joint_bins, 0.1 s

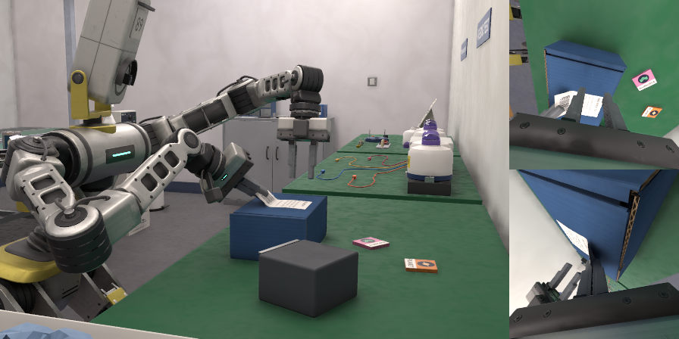R joints 69 39 -59 128 -126 63 155, 444 3 114, 56 66 -50, -66 -2 -75, 0. L joints 117 24 -103 72 -58 88 -41, 510 89 146, 1 -20 -98, 100 3 0, 30. Torso joints 230. Base. Camera 791 -1084 332, -31 94 -15, 95 32 0

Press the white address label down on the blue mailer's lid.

128 128 128 128 128 128 128 0 125 119 129 122 129 127 130 70 128 128 128 128
